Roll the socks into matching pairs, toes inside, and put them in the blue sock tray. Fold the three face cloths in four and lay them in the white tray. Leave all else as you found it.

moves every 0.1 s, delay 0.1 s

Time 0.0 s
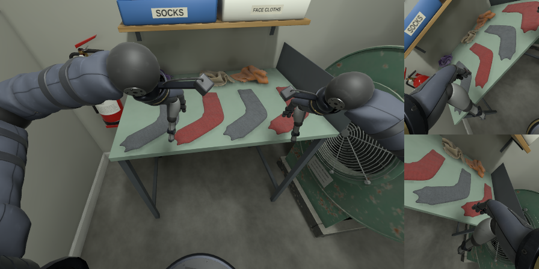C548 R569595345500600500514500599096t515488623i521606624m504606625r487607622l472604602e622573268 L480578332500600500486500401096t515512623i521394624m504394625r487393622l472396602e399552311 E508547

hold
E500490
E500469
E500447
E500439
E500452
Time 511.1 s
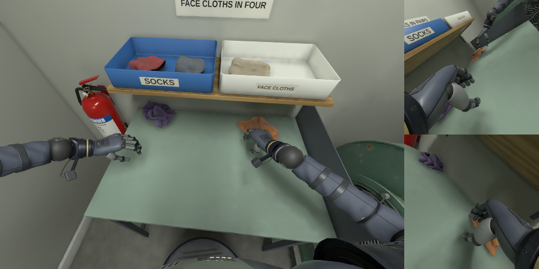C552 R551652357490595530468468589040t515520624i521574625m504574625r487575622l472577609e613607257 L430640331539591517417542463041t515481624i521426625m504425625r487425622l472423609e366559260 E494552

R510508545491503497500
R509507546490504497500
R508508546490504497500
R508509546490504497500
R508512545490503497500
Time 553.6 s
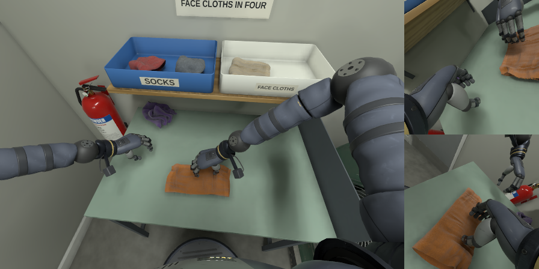C552 R500660320499600500400499498056t515511624i521582626m504582625r487583622l472585609e573549320 L434649341518596523436529429040t515481624i521426625m504426625r488425622l473424609e368563265 E494552

R490507494500507499500 L484497509503485497500
R491507495500505499500e487504503 L487498507502488497500
R494505496500504500500e492504502 L490499505502491498500
Re498502500 L495499503
hold
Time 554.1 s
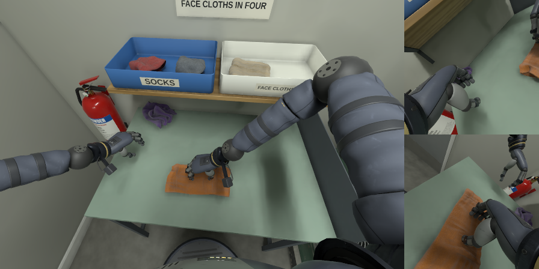C552 R496664318500600500400500506056t515511624i521582626m504582625r487583622l472585609e567551321 L427649345517594529452534419040t515481624i521426625m504426625r488425622l473424609e367568259 E494552

R500500500 L501500500
hold
hold
hold
R500502501
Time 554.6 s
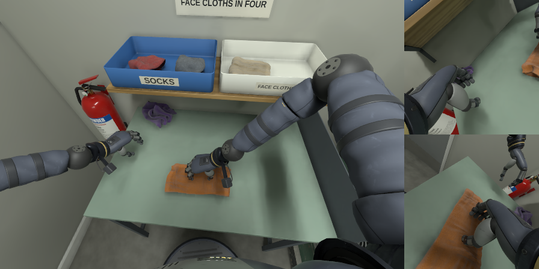C552 R496662318500600500400500507056t515511624i521582626m504582625r487583622l472585609e567549321 L427647345517594530452534419040t515481624i521426625m504426625r488425622l473424609e366566260 E494552

R500505502
R499508503
R499509503500499500500
R500510502
R500510500
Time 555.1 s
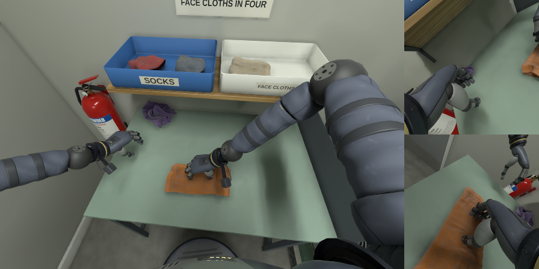C552 R496666319500600500400500506056t515511624i521582626m504582625r487583622l472585609e567554321 L427647345517594530452534419040t515481624i521426625m504426625r488425622l473424609e366566259 E494552

R500508500
R500506500
hold
hold
hold
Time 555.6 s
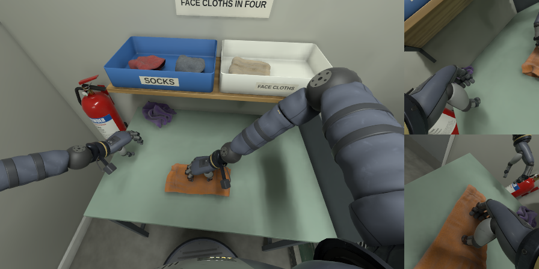C552 R496668319500600500400500506056t515511624i521582626m504582625r487583622l472585609e567556321 L427647345517594530452534419040t515481624i521426625m504426625r488425622l473424609e366566260 E494552

Rt500506500i500496500m500496500r500496500l500495500
Ri500495500m500495500r500495500
Rr500495500l500495500
Rt500505500i500495500m500495500r500495500l500495500
Ri500495500m500495500r500495500l500494500
Rt500504500i500495500r500495500l500495500
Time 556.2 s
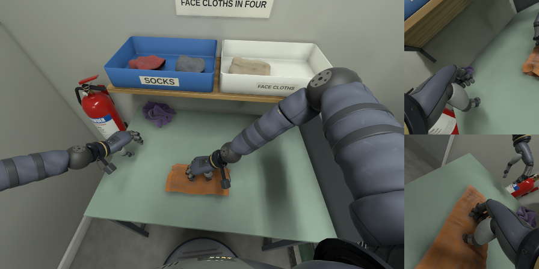C552 R496668320500600500400500506043t515517624i521576626m504575625r487575622l472575609e567556321 L427647345517594530452534419040t515481624i521426625m504426625r488425622l473424609e366566260 E494552

Rt500504500i500494500m500496500r500495500l500495500
Rt500505500i500494500m500496500r500495500l500495500
Rt500505500i500494500m500496501r500495500l500495500
Rt500505500i500494500m500496501r500495500l500495500
Rt500505500i500494500m500496501r500495500l500495500
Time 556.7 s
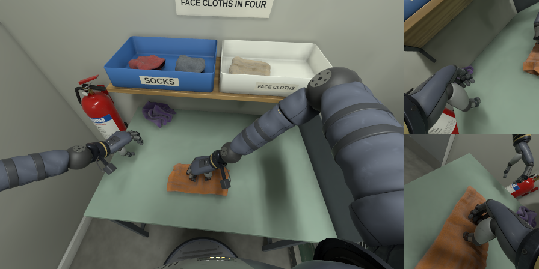C552 R496668320500600500400500506034t515521625i521569626m504570625r487568622l472569609e567556321 L427647345517594530452534419040t515481624i521426625m504426625r488425622l473424609e366566260 E494552

Rt500506500i500493500m500495500r500495500l500495500
Rt500506500i500493500m500494500r500494500l500495500
Rt500507500i500493500m500494500r500494500l500495500
Rt500507499i500492499m500494499r500494500l500495500
Rt500508499i500492499m500494499r500494500l500495500
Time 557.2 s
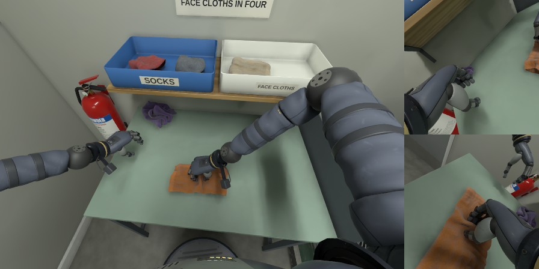C552 R496668320500600500400500506020t515527625i521561626m504562626r487559622l472561609e567556321 L427647345517594530452534419040t515481624i521426625m504426625r488425622l473424609e366566260 E494552

Rt500508499i500492499m500494499r500494500l501495500
Ri500494500r500494500l501495500
Rt500506500i500493500m500496501r500494500l500495500
Rt500507500i500492499m500496501r500494499l500495500
Rt500503499i500491498m500495500r500494499l500495500
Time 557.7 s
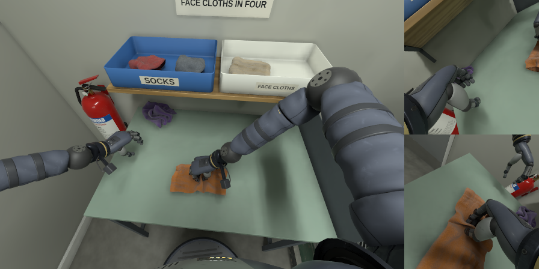C552 R496668320500600500400500506009t515530626i521554627m504556626r487550622l472552609e567556321 L427647345517594530452534419040t515481624i521426625m504426625r488425622l473424609e366566260 E494552

Ri500496499m500493499l500496500
Rm500493499
Rm500494499
Rt501511498i499493498m500497499
Rt502526492i498486494m501494496
Rt504538484i497479490m501491494
